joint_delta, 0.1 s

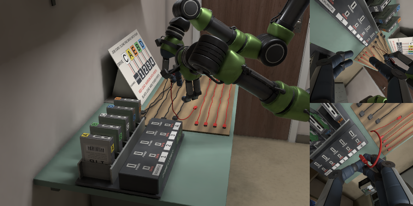R joints -25 21 102 16 -93 153, 547 19 268, -3 -10 -99, -54 -83 10, 0, tips 0 -1 140, 12 12 149, -12 -10 140. L joints 18 -2 125 65 -88 136, 483 175 297, 19 -48 -86, 59 -64 49, 37, tips 0 27 144, 12 -27 146, -12 -28 146. Torso joints 785. Base. Camera 315 1092 690, 25 -87 -43, -96 -26 -2

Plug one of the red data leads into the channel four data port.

R497554346461495484500t500526480i500463478m500485489 L523507553466438461498t500499501i500502501m500501501 B500500500
